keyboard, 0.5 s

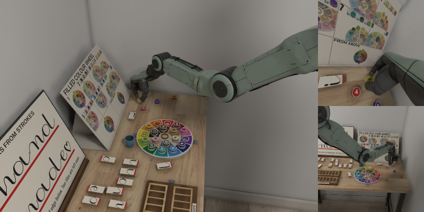R -75 771 1130, 0 100 0, -69 0 72, 8, tips 20 37 148, 21 77 149, 8 52 78, -13 50 70. Base. Camera 815, 1 59 81, 100 -2 0

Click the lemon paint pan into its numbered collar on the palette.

> d10 r34 s80 x8 middle 0 1 -1 ring 0 1 -2
